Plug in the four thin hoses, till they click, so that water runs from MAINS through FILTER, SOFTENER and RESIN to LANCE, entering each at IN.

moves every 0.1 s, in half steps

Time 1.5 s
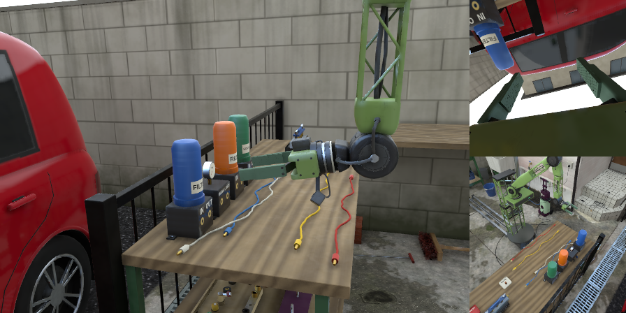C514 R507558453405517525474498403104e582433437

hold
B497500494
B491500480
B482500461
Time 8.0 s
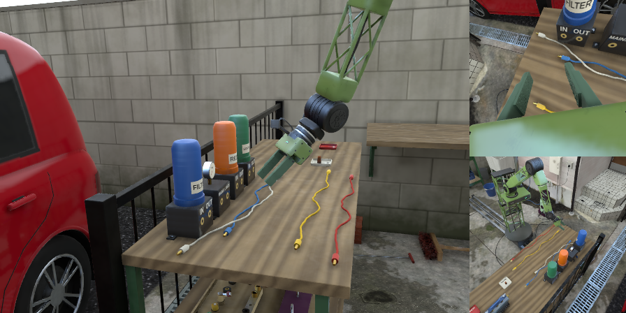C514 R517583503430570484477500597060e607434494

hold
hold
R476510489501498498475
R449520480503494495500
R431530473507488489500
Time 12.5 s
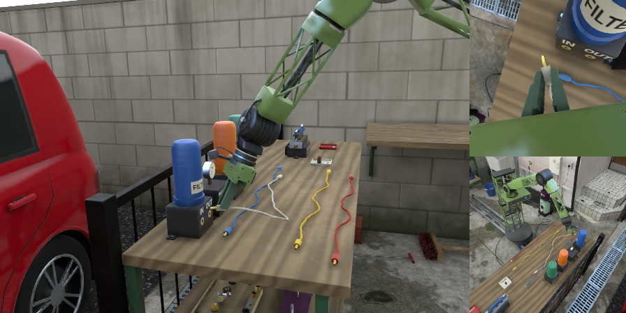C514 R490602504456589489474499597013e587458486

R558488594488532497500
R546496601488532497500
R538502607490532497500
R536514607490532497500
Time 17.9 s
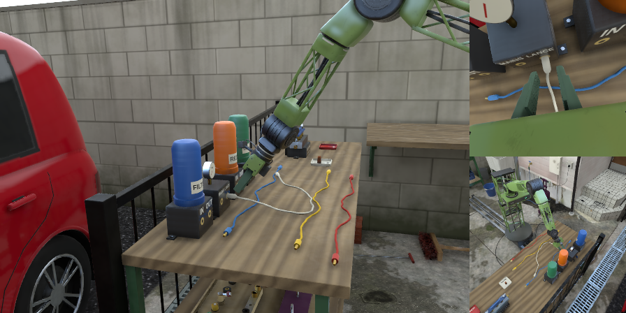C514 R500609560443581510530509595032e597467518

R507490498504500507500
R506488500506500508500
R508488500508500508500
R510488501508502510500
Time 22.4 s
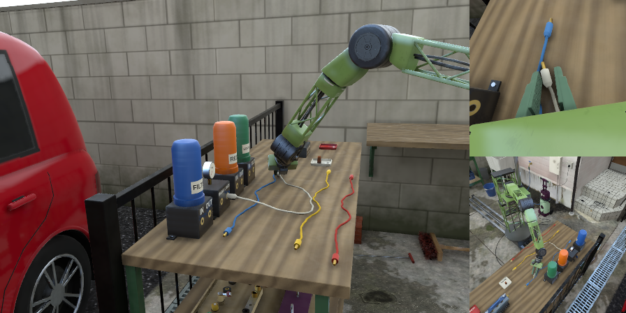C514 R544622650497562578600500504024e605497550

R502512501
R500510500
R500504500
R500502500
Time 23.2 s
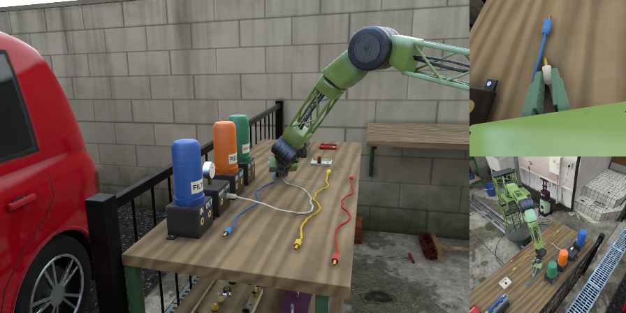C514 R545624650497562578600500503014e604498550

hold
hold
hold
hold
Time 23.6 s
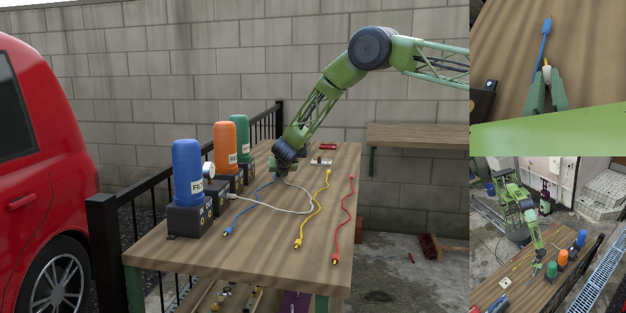C514 R545624650497562578600500503013e604499550

R501474498
R497446495502494499500
R493424488504484499500
R487428478506472502500
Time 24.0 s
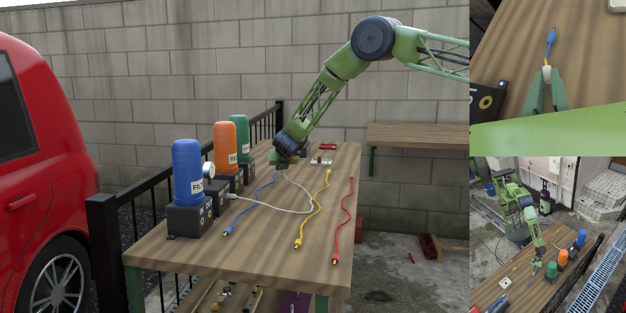C514 R544615649493561579600500509013e606490548

R482436466506466502500
R479448453504464501500
R473460445502464501500
R473470439502462501500
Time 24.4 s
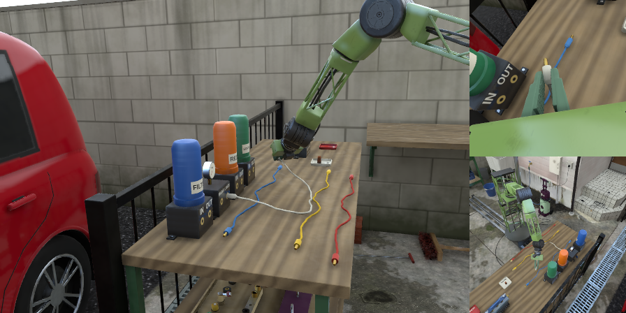C514 R539603640472558576594500534013e611475544

R472478435502462501500
R470486432499462502500
R468492432499462502500
R471500430500462500500
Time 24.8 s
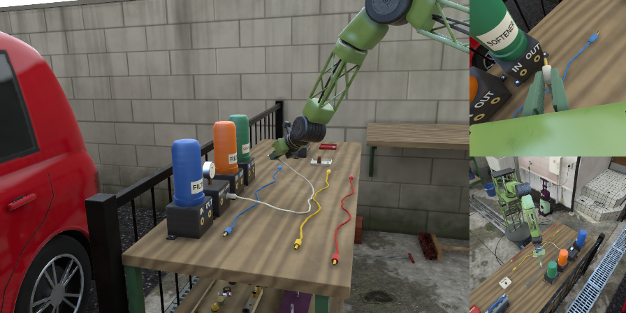C514 R533599625452557566581500559013e613467541

R469506430498462499500
R469510430498462499500
R472520433499462498500
R472528435499462498500
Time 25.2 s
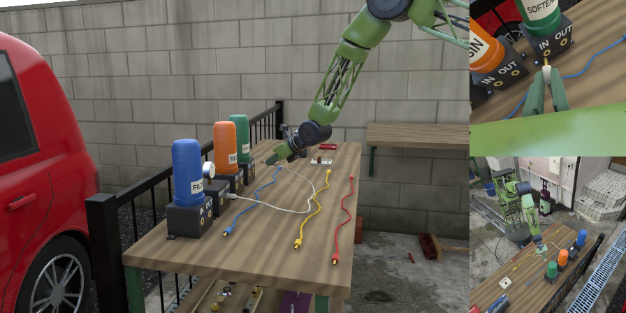C514 R528601612438558552564500577013e613465540

R471536438497462497500
R467540446497464497500
R457544460497466495500
R449544472497470495500
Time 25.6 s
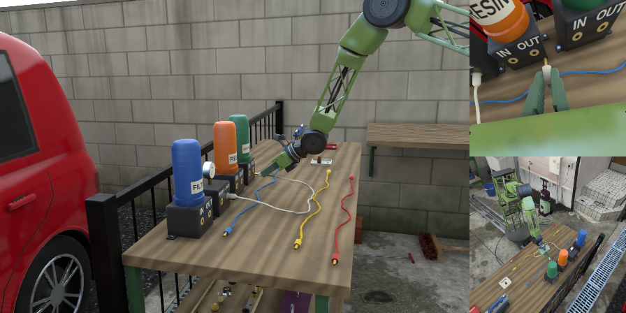C514 R520610599427561531539500592013e610471542

R451534489499482498500
R460520502
R476508504500498500500
R491502502
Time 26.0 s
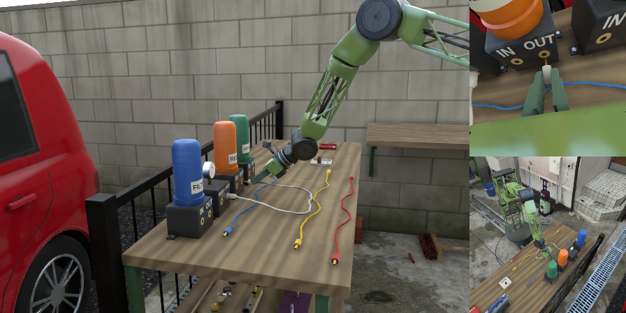C514 R511615598426562524531500595013e607478542

hold
hold
R493502502
R484500506
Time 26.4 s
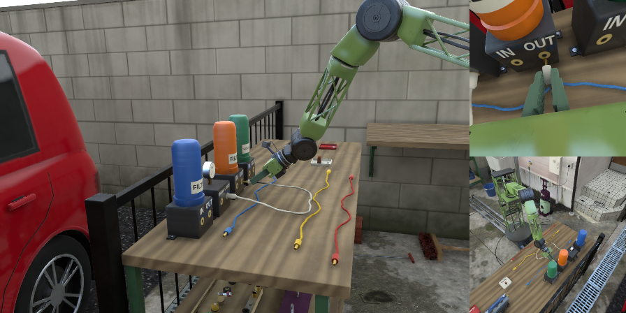C514 R511615598426562524531500595013e607479542

R481500508
R484500506
R484500506
R479500509
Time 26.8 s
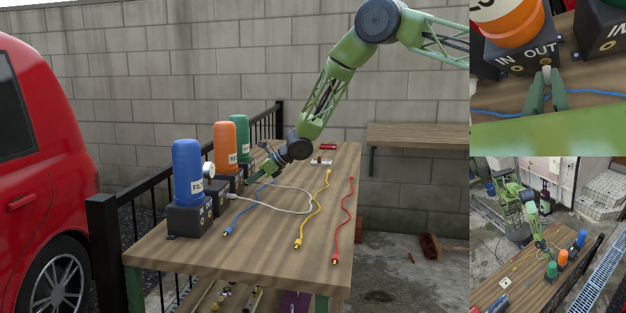C514 R508615599426563524531500595013e606480542

R475500510501502502500
R473500509501502504500
R468498512503500505500
R463498515
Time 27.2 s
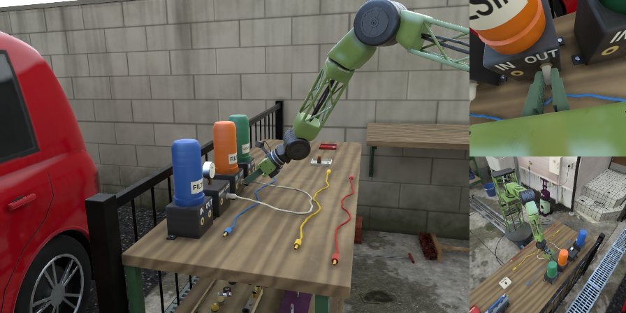C514 R505615600426563524531500595013e605482542

hold
R472500511502502507500
hold
hold
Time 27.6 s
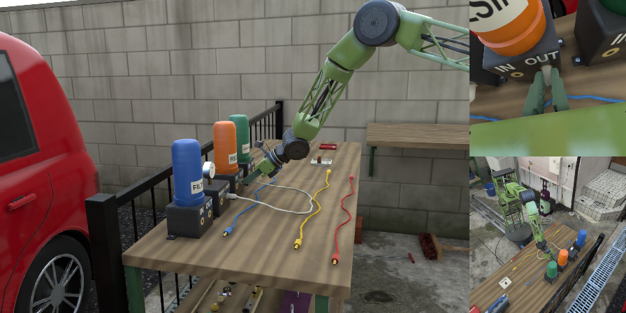C514 R505615600426563524531500595013e605482542

R465500514
R461500515502500507500
hold
hold
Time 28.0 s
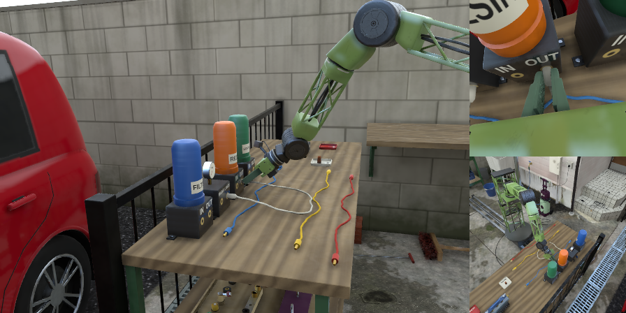C514 R505615600426563524531500595013e604483542

R481500509
R495500505503500505500
R502500501501500502500
R505500497
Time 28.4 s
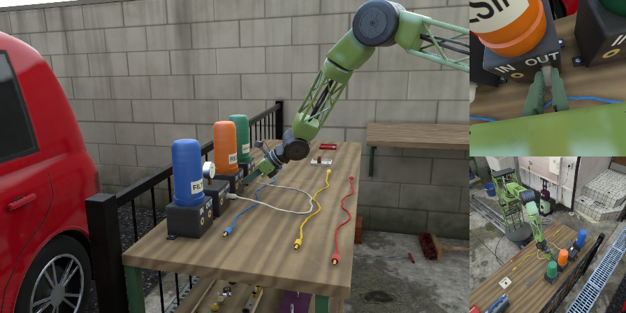C514 R505615600425562524531500595013e604482542

R505500497500500500500
hold
R507500498
hold
R507500498498500499519
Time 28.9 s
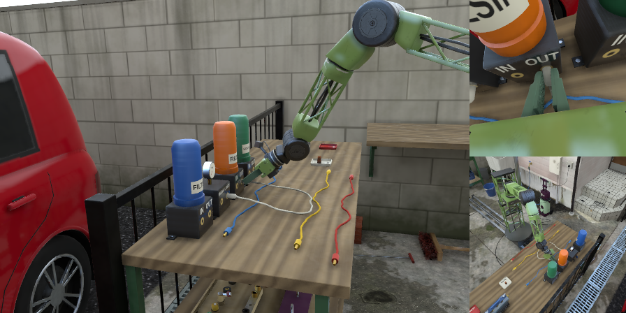C514 R505615600425562524531500595013e605482542

hold
hold
hold
R502496499
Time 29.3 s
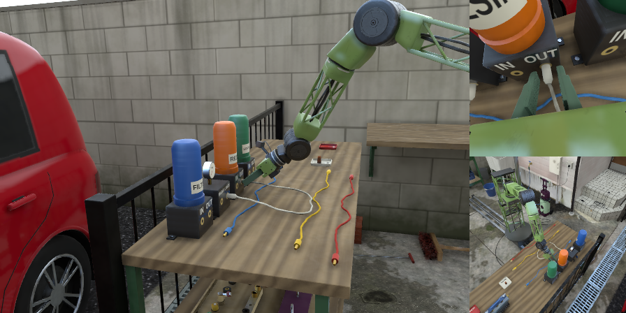C514 R506615600425562524531500595032e605482542

R511476490502498501500
R516454477502496501500
R514444454501484502500
R507450434501472504500
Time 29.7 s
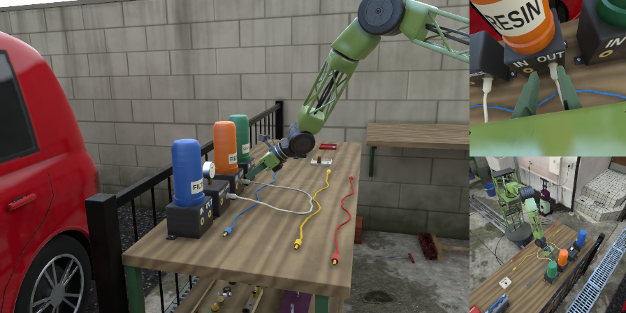C514 R508607594423561521526499597032e608473540

R500464423499466504500
R492476419499462504500
R487486418499460504500
R485490417499460502500
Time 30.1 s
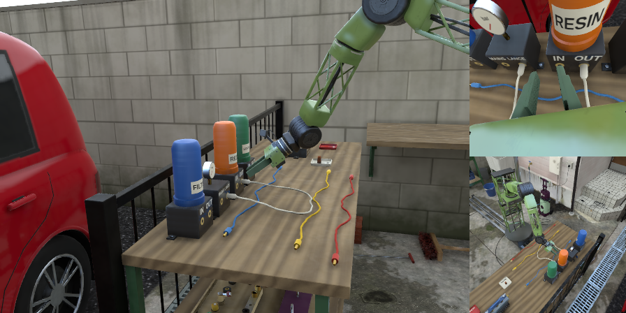C514 R507601578419559500500500600032e609468537

R481492416499460502500
R481496416499462502500
R480500418498462499500
R478498418498460499500
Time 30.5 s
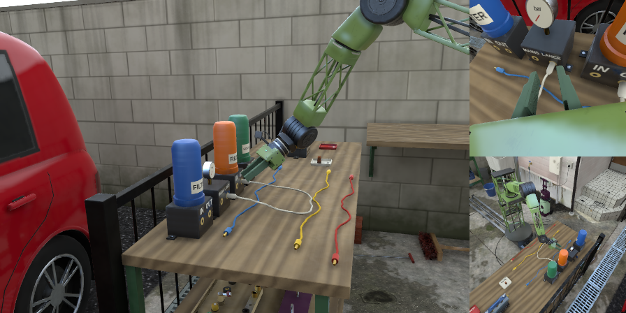C514 R503599560422558477472500596032e606468534

R478500420500460500500
R478504420500462500500
R480506420500462500500
R481506423501462498500
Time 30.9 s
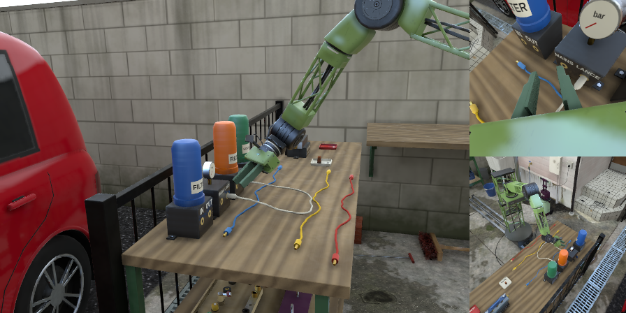C514 R499600543432558456446500584032e601472530

R481510423501462498500
R482512421501462498500
R483518423503462497500
R485520426503464497500
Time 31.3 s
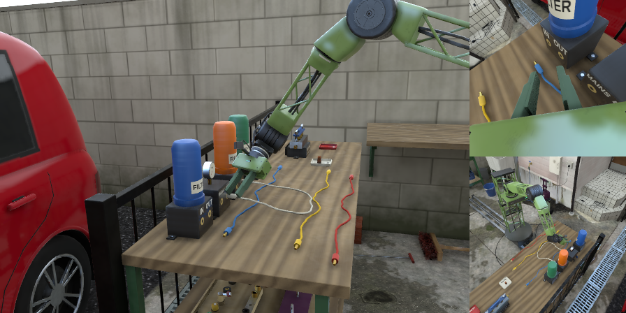C514 R495602526448560440424500565032e594478524

R486530428503468497500
R486540434502472499500
R488540451502484499500
R493538473502494499500
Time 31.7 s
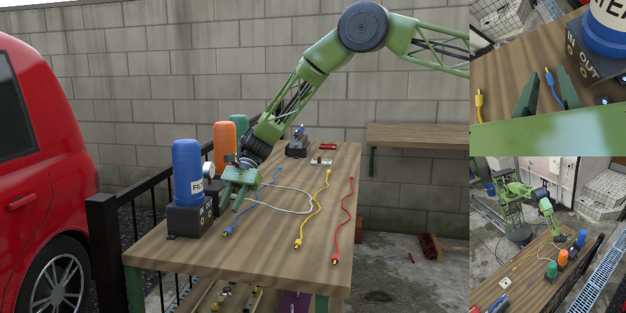C514 R492610512462563432413500550032e586487517

R498524491
hold
hold
hold
hold
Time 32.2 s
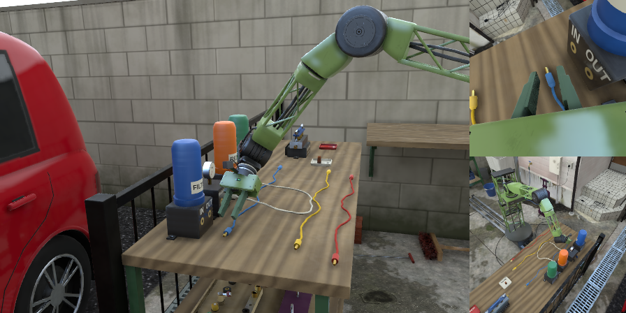C514 R492613511462563432413500549032e585489517

R502510492500492500500
R501520488500486500500
R501530490500482500500
R503528495500482500500
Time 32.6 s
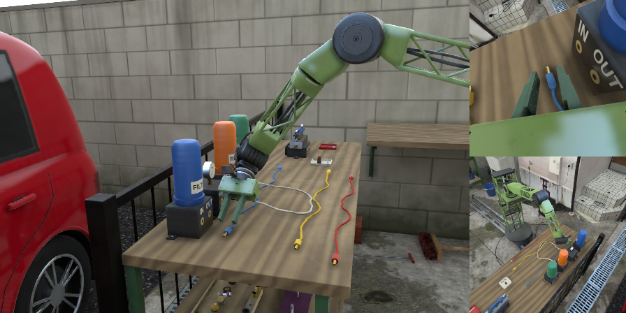C514 R492617509468563429409500541032e583494517

R502530499500488500500
R500532500500494500493
R500526500
R501518498
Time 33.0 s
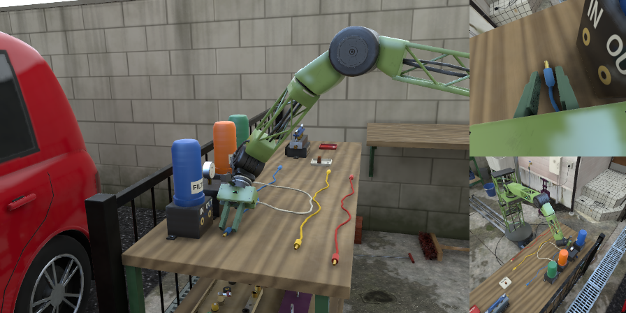C514 R492623509472563428407500536025e582501518

R500508500
hold
R500502500500500500475
hold
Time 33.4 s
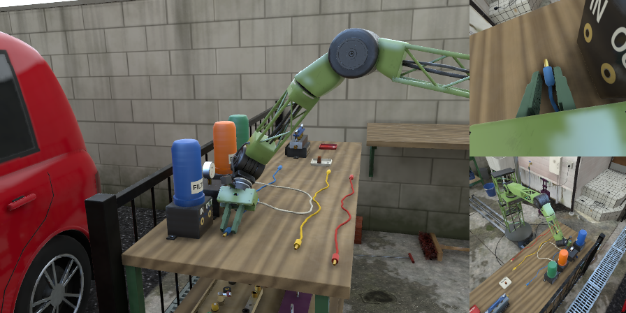C514 R492624509472563427407500536018e581501518

hold
hold
hold
hold
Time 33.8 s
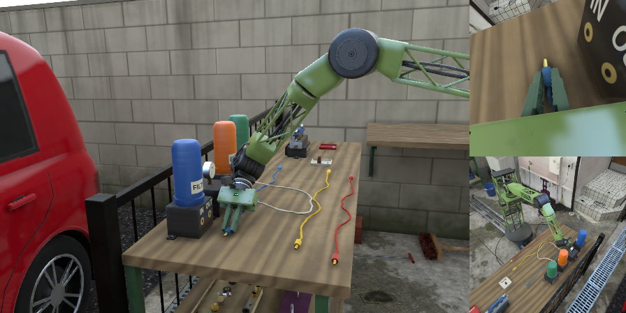C514 R492624509472563428407500536014e581502518

hold
hold
R498480499500506500500
R498460501500514500500
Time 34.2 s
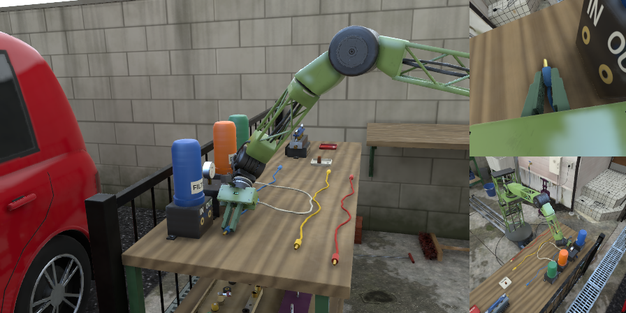C514 R492621509470563428408500539014e582500517

R499458502500524500500
R497472503500532500500
R495480503500538500500
R497478505500538500500
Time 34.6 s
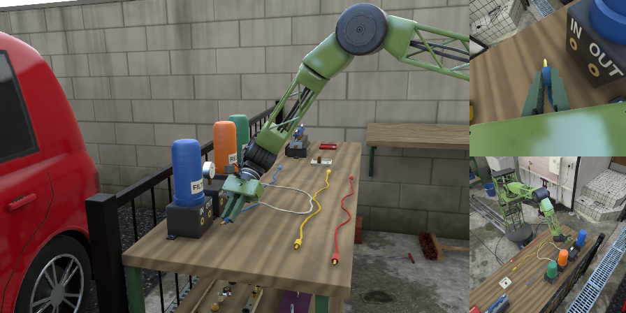C514 R491615510453563438420500560014e585487516

R498480506500538500500
R497478505500538500500
R498478506500540500500
R500478506500540500500
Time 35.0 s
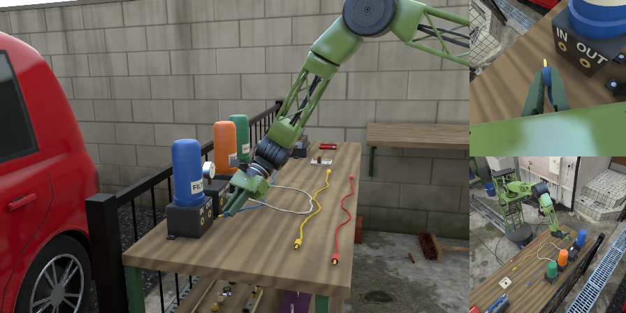C514 R491611511437563454441500580014e588476512

R504482509500538500500
R505484512500538500500
R509492513500538500500
R513498514502540501500
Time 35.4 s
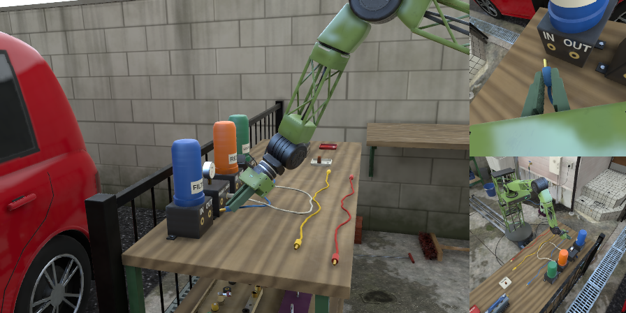C514 R492608513427562473466500594014e590468507

R513508514501540498500
R510514515501540498500
R504516518500538500500
R494516515502538501500
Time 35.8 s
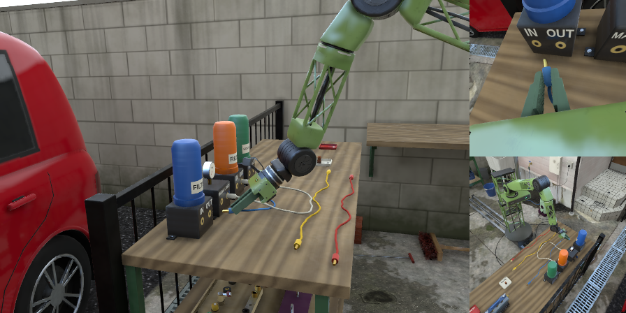C514 R494610516423563492490500600014e589466502

R488514515500540500500
R484512514500540500500
R482510514502538501500
R480508513502534501500
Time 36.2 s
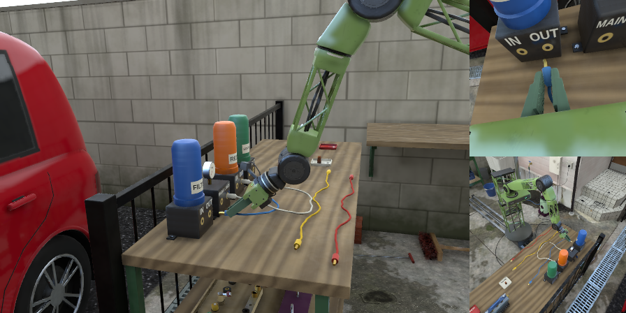C514 R491613520424563517522500598014e584468494

R477510510500524500500
R474512512500514500500
R481508508
R493502502500502500500
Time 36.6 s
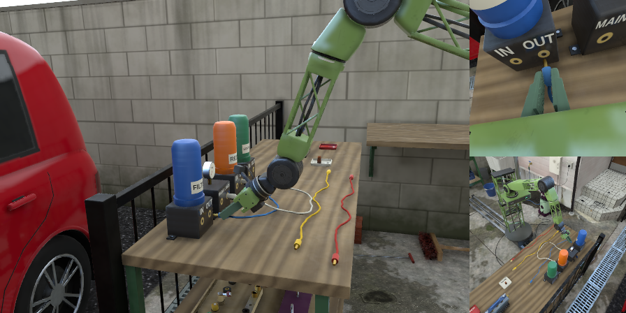C514 R487615522426563524531500595014e581471491

hold
hold
hold
R491498502
R482498504
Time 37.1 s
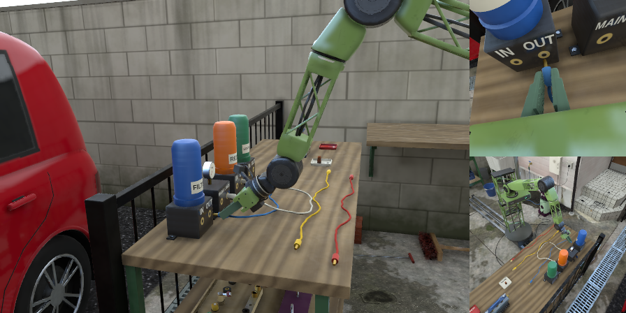C514 R486615522426563524531500595014e581472490

R482498506
R484500506
R484500506
R480500505501500502500
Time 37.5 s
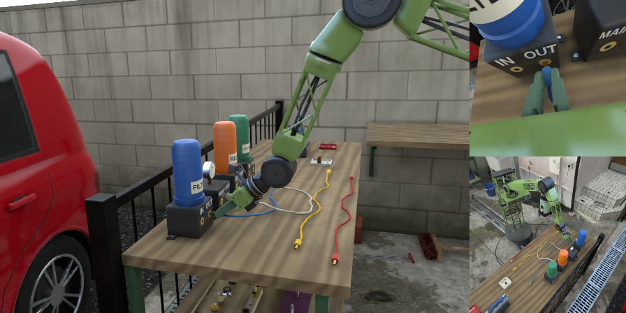C514 R483615523426563524531500595014e581473491

R476500506
R473500507501500504500
R473500509
R468500510
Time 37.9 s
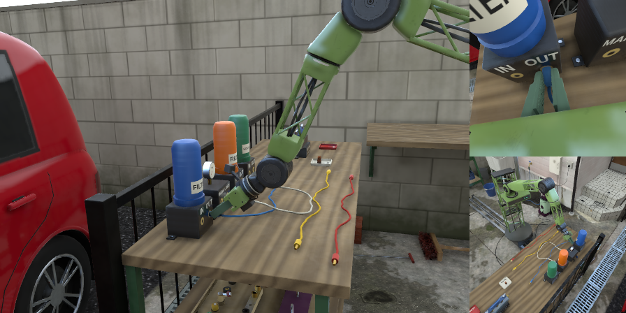C514 R480615524426563524531500595014e580475491

R473500507503500505500
hold
hold
R484500504501500504500
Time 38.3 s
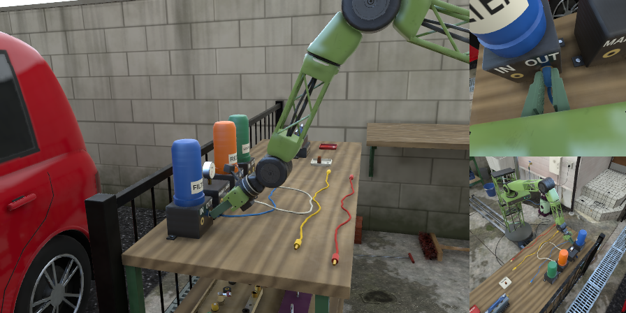C514 R480615524426563524531500595014e580475491

R495500503
R502500501
R507500498499500502500
hold
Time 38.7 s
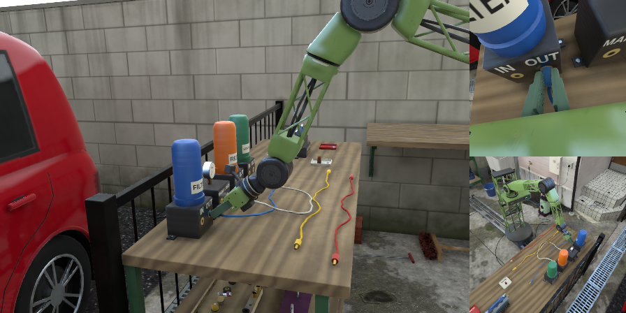C514 R480615524425562524531500595014e580474491

hold
R507500498501500498518
hold
hold
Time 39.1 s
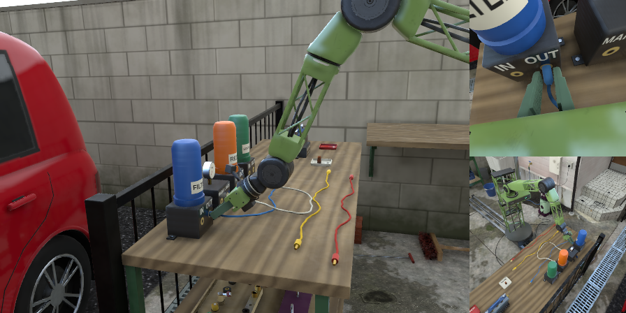C514 R481615524426562524531500595027e580474491

hold
R502496501
R515476506
R530454518499502502500
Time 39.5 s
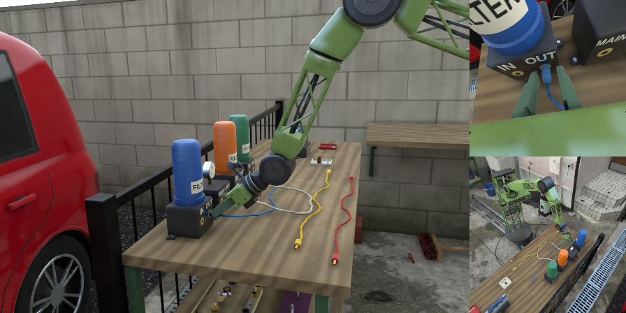C514 R483612524426562525531500595032e581472491

R544446545499508502500
R551454573501516502500
R553466597501526502500
R550476606501532504500
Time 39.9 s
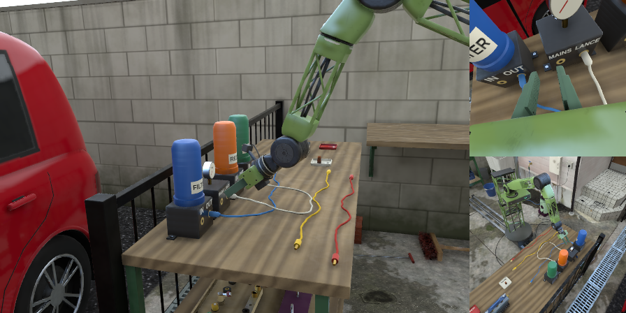C514 R494602541429561535545500589032e589463497

R547484610503534505500
R547488612503534503500
R545488613502536501500
R545490613502536501500
